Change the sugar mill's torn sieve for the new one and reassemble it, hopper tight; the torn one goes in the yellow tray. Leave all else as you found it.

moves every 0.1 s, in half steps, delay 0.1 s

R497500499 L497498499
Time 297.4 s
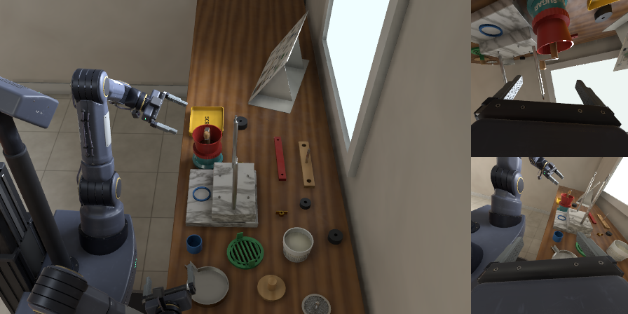C546 R470803428491529595594472518110e426726370 L466795580592538487524474594110e409721529

B500503502
B499511506
L499500503 B498522512
B498533517
R500498504 B497543523
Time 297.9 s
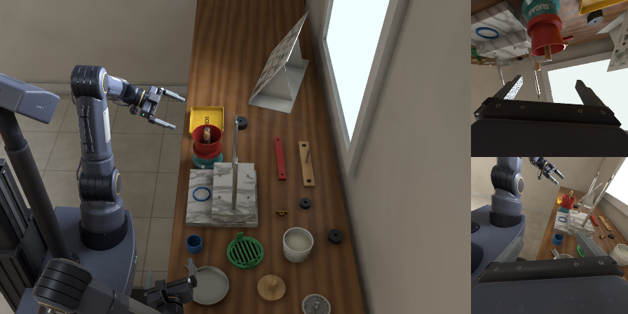C546 R470803435489528595594472520110e427726375 L463795587592538490521474594110e407721533

R500498504 B496551528
B495557532
B494563534
B494567536
B494568537
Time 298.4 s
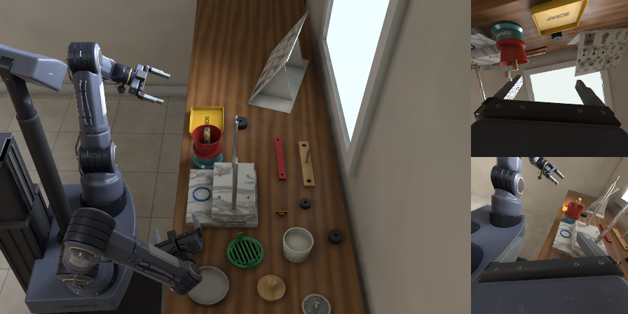C546 R470803475478528593591472530110e433726407 L446795624593538500511474596110e397721563

B494569538
B494566536
B495561533
B495555530
B496547526
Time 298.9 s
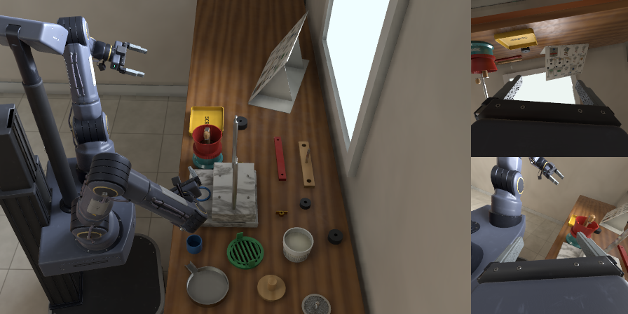C546 R464803520466529590586472542110e436726448 L420795665592538512498474597110e380721598

B497538521
B498528515
B499517509
hold
hold
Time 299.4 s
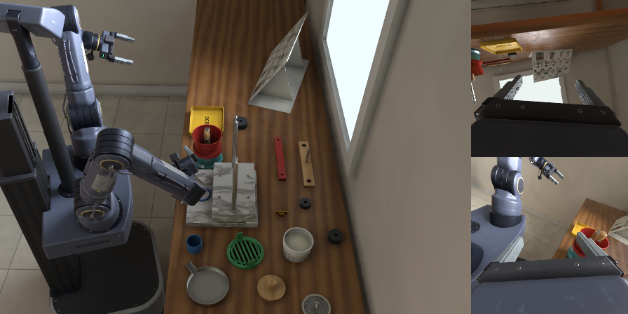C546 R459803540461529587584472547110e436726470 L407795682591538517493474596110e369721615

hold
L498500500
hold
hold
hold
R481508495497486496500 L516500486506514501460
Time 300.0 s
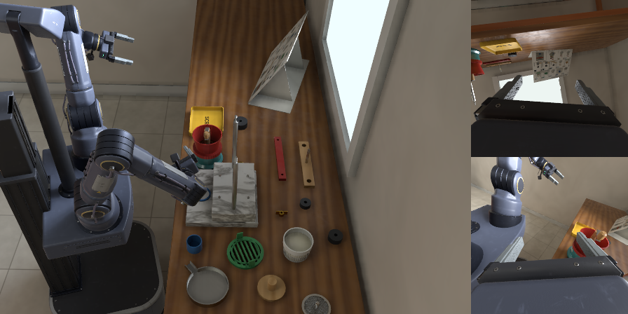C546 R459803539461529587584472547110e436726470 L407795682591538517493474596110e369721615

R458520490495470491500 L536502468514530502460
R433536484492448487500 L563506448523550503460
R416548478489432483500 L581508434531566502500
R412554466489420479500 L590510424535578503500
R419554455489414477500 L591508420537584503460
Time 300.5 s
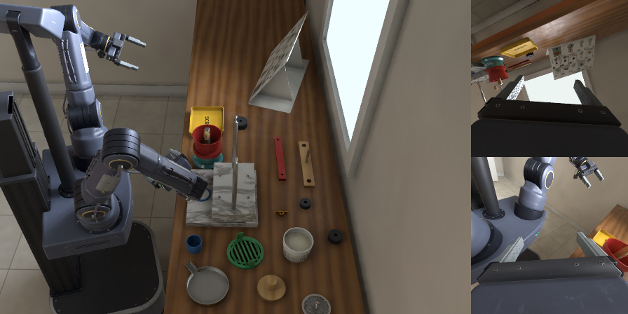C546 R446810536436538567560469574110e440727473 L420797672592539492525459588096e368722618

R433552441491410477500 L589508416540586500468
R452550432491408477500 L581506417542584496500
R475546429493406479500 L569500419543580490500
R496542430493406481500 L561496420544580481500
R517538435495406482500 L555494419543582479500
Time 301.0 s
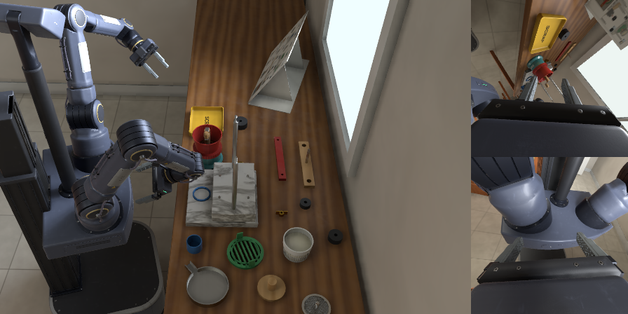C546 R431824521417556499480472594110e448730484 L442799650567550445571435527050e370726627

R532532443495406482500 L553494421543582479500
R550526456495404482500 L553490423545582475500
R567522472494404485500 L553486423544582469500e529518530
R579518490494402485500 L553482423543582465500
R584512508494406485500 L550478428539578464500
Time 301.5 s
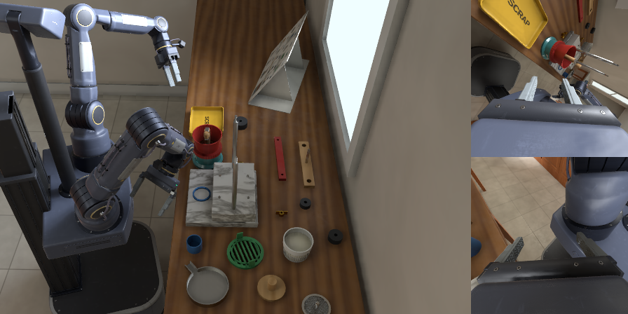C546 R442832508457565437412484544110e452732499 L457797630530566431544426448050e376729634

R586506532494406485500 L550474426539578462500
R587502554492404485500 L552472426539578460500
R580496577492406485500 L551466424536576458500
R573492598491404483500 L554456415536578454500
R558488617491406483500 L554448411535576450500
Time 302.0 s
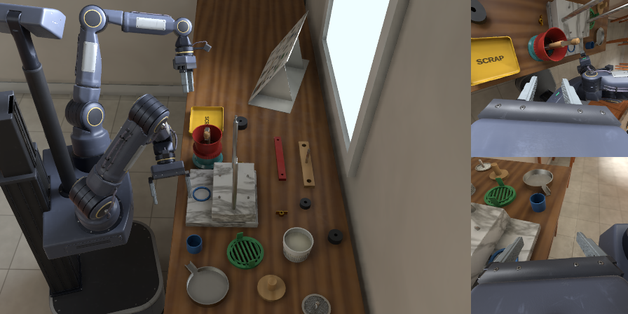C546 R464834519529561426408496461110e450735517 L471790611510582444468449420050e388732637

R541486627491412481500 L554452411533572451500
R520484637493416481500 L550478414530566455500
R503482643495418481500 L545512419525556462500
R484480638495424481500 L530550445515534478500
R469486632495430481500 L515574467505514491500
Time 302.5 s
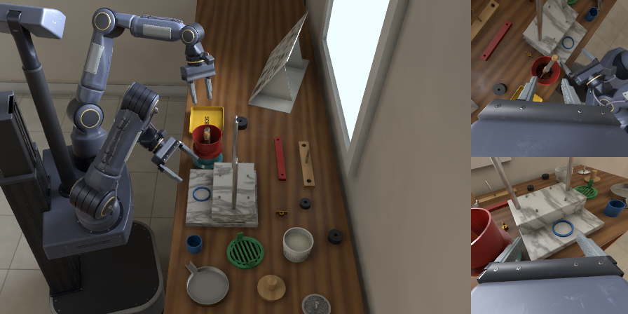C546 R474830554583547469464502407110e440737533 L485783588516591462412495452050e401734634

R467510616498440484500 L506576485e518518515
R471536591498452488500 L503560490e514516514
R483550551499472492500 L501532494
R494546517499488496500
R498530502
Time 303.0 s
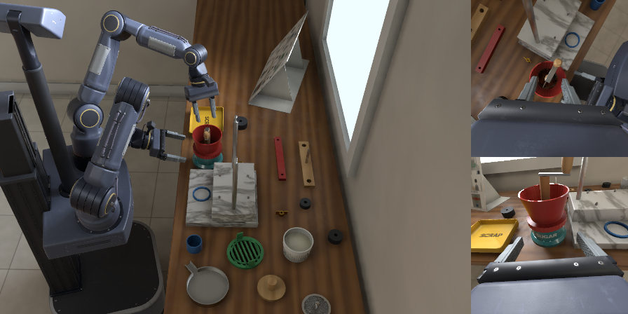C546 R467835581593535510511499401110e432744548 L488799583517591463409500458050e407737636

hold
L498498498
hold
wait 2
L497498496
R497496496
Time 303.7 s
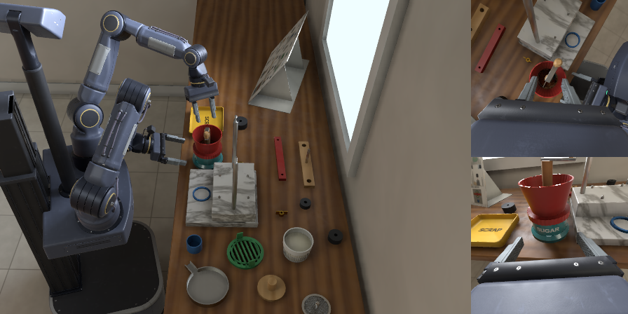C546 R467839581593534512513500401110e432747551 L488799583517591463410499457050e406737636

hold
hold
hold
R518502499 L499520496502500500490
R539506502 L501542492
R555512504e535512491 L503562490500498500500
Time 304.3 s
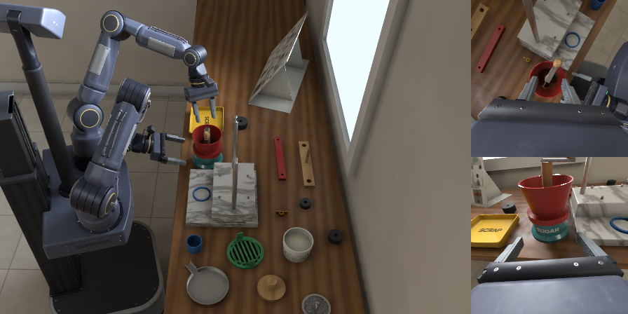C546 R468839581593534512513500401110e433747550 L488800583517591463410500457050e407737636

R564512507e541514490 L503570492
R566512507 L503564492
R566512507502500500500 L501552494
R557512506 L499530494
R543508504
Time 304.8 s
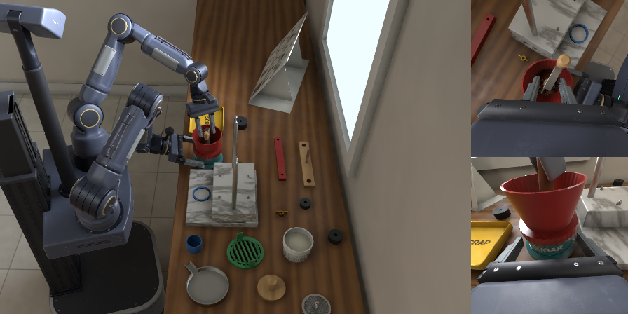C546 R485842583593534512513500401110e442750548 L489817581517591463410499457040e412741638

R524502500
hold
R500498498
R498498498500500500475 L500498498500498498460
hold
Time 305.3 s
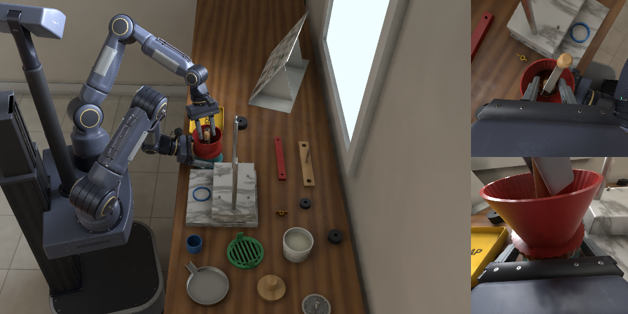C546 R491843584593534512513500401110e445752547 L489818581517591463410500457040e412742638

R498498498 L498500498500500500500
hold
L500498498
hold
hold
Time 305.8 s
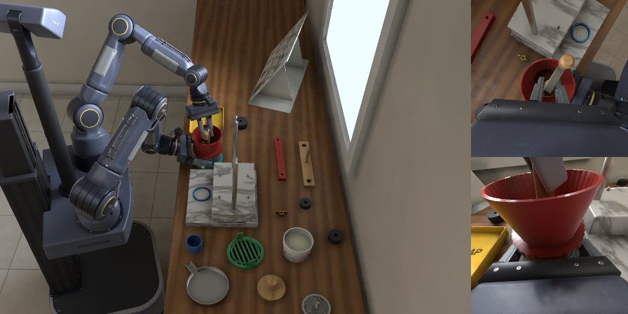C546 R491843584593534512513500401099e445752547 L489818581518591463410500456021e412742638

hold
L498480498
L498456498
L500432498
L502416498
L511408506500492500500
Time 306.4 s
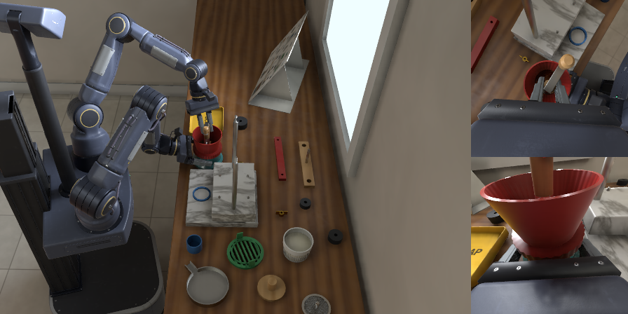C546 R491843584593534512513500401099e445752547 L489811581518591463410500456021e410739636

L527416520500482500500
L559450542500468498500
L584490562497454496500e530518500
L596520573497446496500e541526504
L594530575497444496500
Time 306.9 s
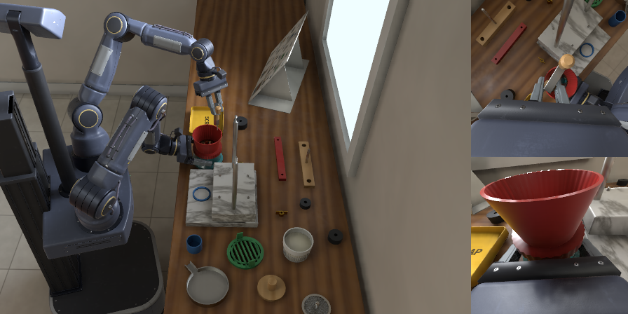C546 R491843584593534512513500401099e445752547 L501795590526591467422500437021e411738634

L589544570497448496500
L577562559499454496500
L557580544499466496500
L534590527499478496500
L516594514
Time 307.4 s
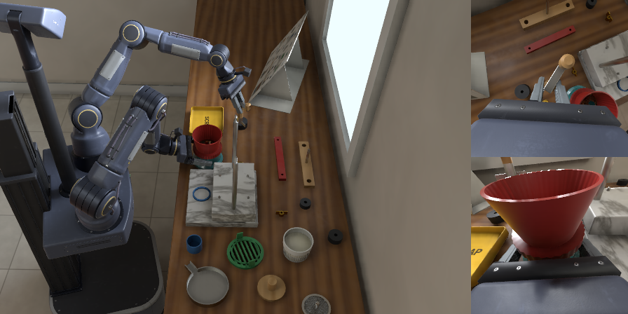C546 R491843584593534512513500401099e445752547 L522809606540590479455500411021e422745633

L505590503502496500500
L498572498
L497554496
L498526498
hold
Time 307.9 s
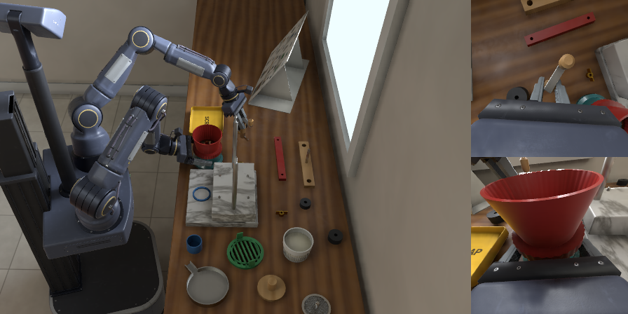C546 R491843584593534512513500401099e445752547 L524830608541589482459500409021e428752635

L498498498
hold
hold
L500506498
L500516498500500498500
L498522498
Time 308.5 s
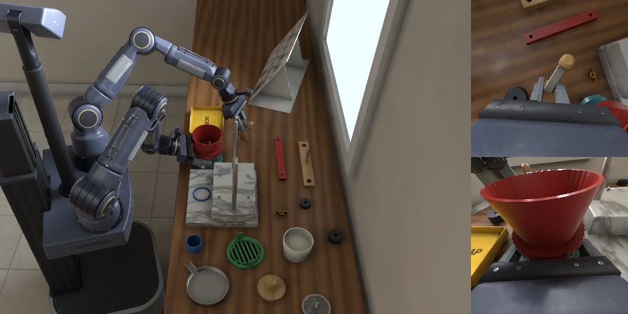C546 R491843584593534512513500401099e445752547 L524832608541589482459500409021e428752635

L498520498500500500524
L497512496500500500500
hold
L498498498
hold
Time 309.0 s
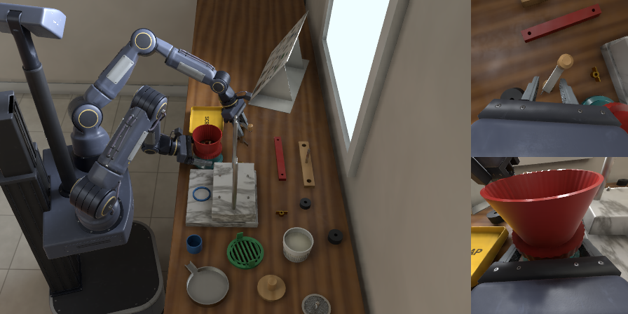C546 R491843584593534512513500401099e445752547 L524836608542589482459500409045e429754635

hold
hold
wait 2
R499500508 L496476499
R499500518 L494450499
R498500529 L494422501e478478501
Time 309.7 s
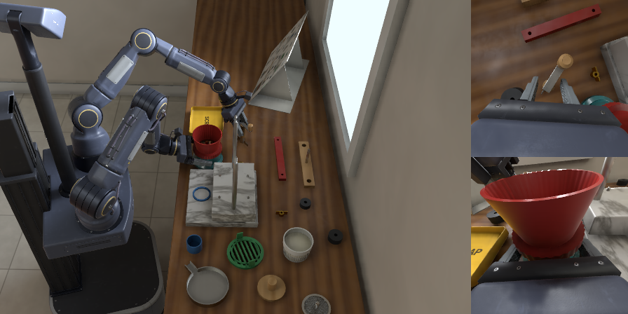C546 R491843584593534512513500401099e445752547 L524834608542589482459500409045e428753635

R498500531 L490410501502504500485
R497500533 L481406497510520499500
R496500529 L472416486522542497500
R497500519 L462446475536566497500
R497500508 L457480468546582497500
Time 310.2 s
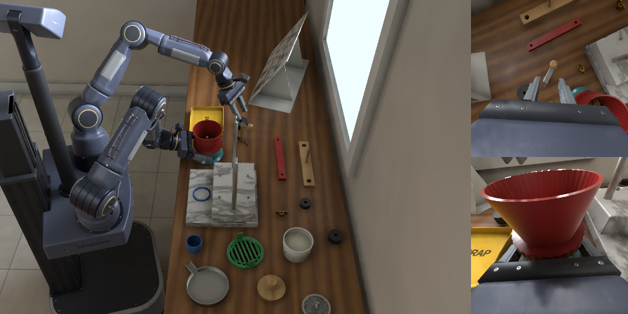C546 R491843591593534511512500401099e443754550 L520812608540590483446508416030e421745635

L454494464548592497500
L455498466546594499500
L453498467547598501500
L455496466545596502500e498498498
L455496466541596504500
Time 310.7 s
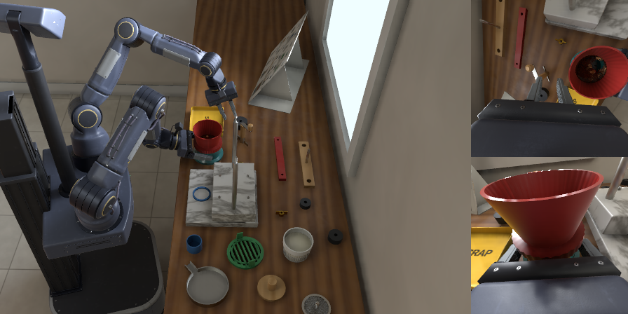C546 R491843591593534511512500401099e443754550 L508810599531595492405531492030e418742633

L455496466540598508500
L455496466538598511500
L453496467536600513500
L453496467534598513500
L452496465533602515500e514506496
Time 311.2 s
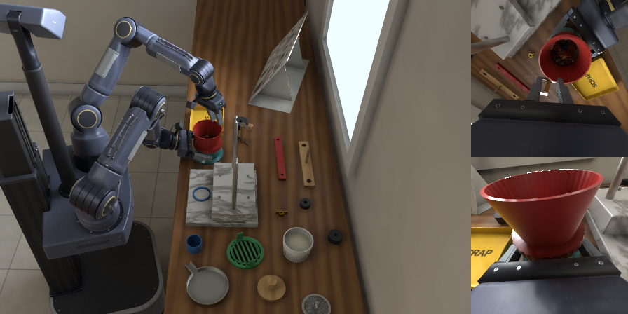C546 R491843591593534511512500401099e443754550 L496809591522597503437512577030e418741631

L452496465531602520500e518510495
L455498468528598522500
L457500468526594523500
L459504472521586521500
L473522480514558514500
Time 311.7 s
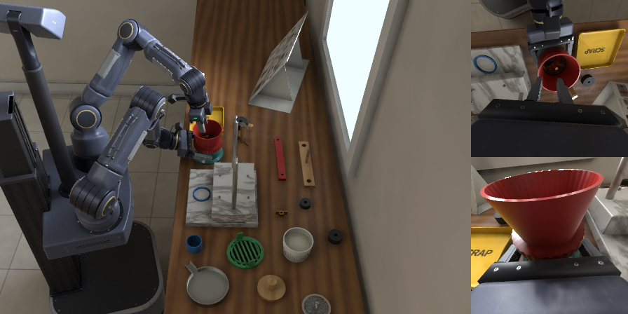C546 R491843591593534511512500401099e443754550 L484808582513598514524483596030e422742629

L484536490507530507500
L493528497503512504500
hold
hold
hold
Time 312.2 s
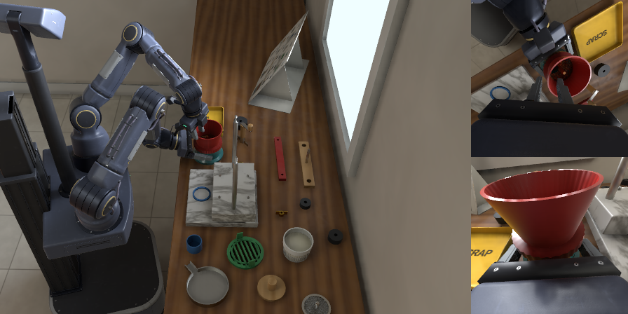C546 R491843591593534511512500401099e443754550 L481814579510598518552480583030e425745629

hold
hold
L500498500
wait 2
L498500500
hold
L498502500500500498496
R499500504 L502522502
R498500502 L505544503500500500500
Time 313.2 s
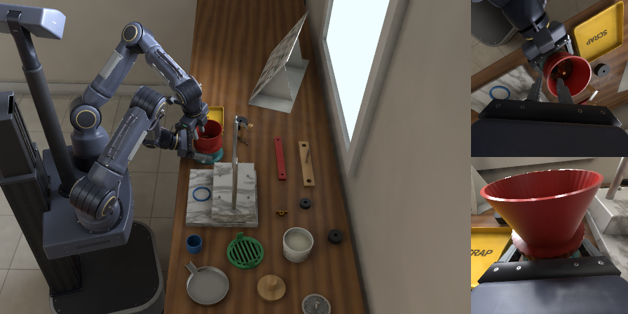C546 R491843591593534511512500401099e443754550 L481815580511598517551480583030e425744629

R498500500 L505556503e524528509
R498500498 L505552503
L502534502
hold
hold
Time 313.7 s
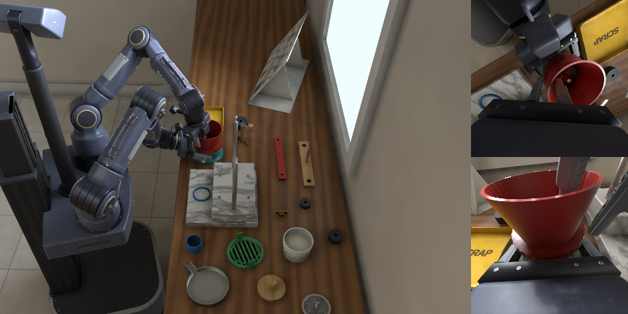C546 R491843591593534511512500401099e443754550 L482827581511598517551480583026e429750630

L498498498500500500474
hold
hold
hold
hold
hold
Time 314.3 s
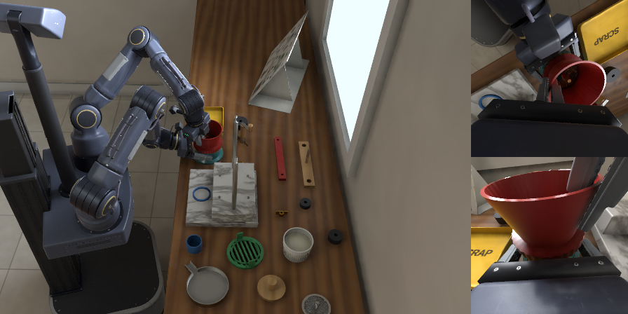C546 R491843591593534511512500401099e443754550 L482826581511598517551480583004e429750630

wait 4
L499498496
hold
hold
L501498494500490498500
L505498493500480498500
L515498490500462498500
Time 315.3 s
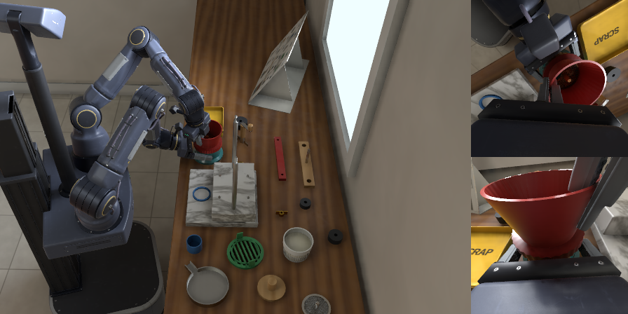C546 R491843591593534513513500401099e443753550 L482826581510598517551480584004e429750630

L521498489502446500500
L527498492500428500500
L534498495500414500500
L536498501502406500500e534518467
L535498507502408500500e530520473
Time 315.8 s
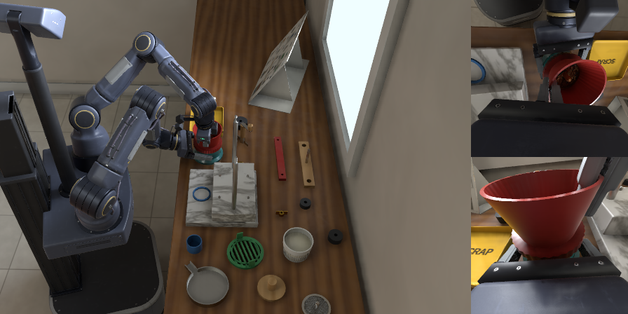C546 R491843591593534513513500401099e443753550 L488826579499598520499480598003e436751622

L534498513502408500500e523518478
L531498518502406500500e518516485
L526498525502406500500e513516492
L522498527502406500500e508514501
L517498532502406500500
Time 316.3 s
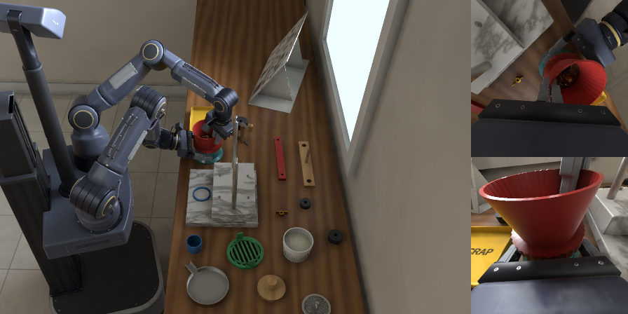C546 R491843591593534512513500401099e443753550 L497826583484598512424480562003e441755618

L511498535500406500500
L503498536500406500500
L497498537500406500500
L491498536500406500500
L485498533500406500500
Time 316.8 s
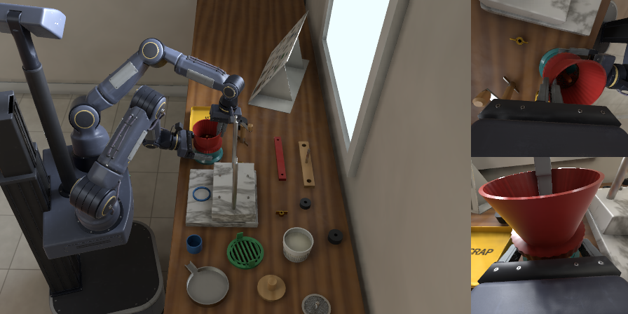C546 R491843591593534512513500401099e443753550 L500826593481598496404480482003e439755622

L478498530500406502500
L474498526500404502500
L469498521500404502500e445464524
L466498515500406502500
L463498509500404502500
